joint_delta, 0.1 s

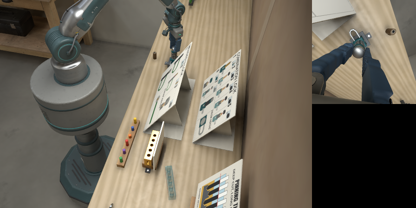R joints 7 46 95 1 39 3, 613 -73 126, -1 1 -100, 20 98 1, 29. Torso joints 304. Base. Camera -266 -1049 1200, 39 51 -77, 78 -62 -1

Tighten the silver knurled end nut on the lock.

R500506488495506704471 B500500500
